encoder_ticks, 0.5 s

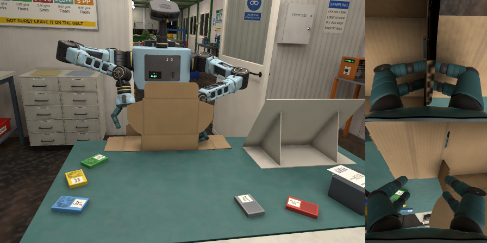R joints 113 57 -119 124 76 -61 -17, 473 -179 956, 38 10 -92, 1 99 12, 69, tips 19 -43 129, 19 43 129, -19 43 129, -19 -43 129. L joints 79 35 -95 96 80 -79 -29, 471 118 851, 1 0 -100, 3 100 0, 0, tips 18 7 105, 19 -5 103, -19 -7 102, -19 5 102. Torso joints 691. Base. Camera 1522 -133 1347, -93 17 -34, 16 99 4
3330,2695,698,3460,2908,1352,1854,69,19,-43,129,19,43,129,-19,43,129,-19,-43,129,2950,2445,962,3140,2953,1147,1718,0,18,7,105,19,-5,103,-19,-7,102,-19,5,102,691,0,0,2048

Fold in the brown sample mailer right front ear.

3279,2901,656,3462,3050,1342,1588,69,19,-43,129,19,42,129,-19,42,129,-19,-42,129,2941,2442,957,3130,2953,1153,1712,0,18,-1,98,19,8,93,-19,7,93,-19,-7,94,690,0,0,2048
